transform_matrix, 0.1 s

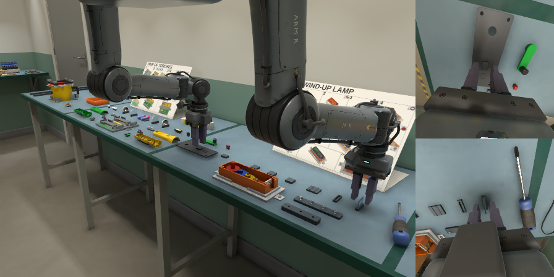R 420 -319 837, 0 0 -100, 0 -100 0, 23. L 388 270 845, 0 0 -100, 100 0 0, 28. Base. Camera -362 -514 1245, 67 66 -34, 70 -71 0
right matrix: 1.000 0.004 0.002 0.420 0.004 -1.000 -0.001 -0.319 0.002 0.001 -1.000 0.837; gripper: 0.023
left matrix: 0.004 1.000 -0.001 0.388 1.000 -0.004 0.002 0.270 0.002 -0.001 -1.000 0.845; gripper: 0.028
base: 0.000 0.000 0.000

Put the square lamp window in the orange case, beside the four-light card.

right gripper: 0.003
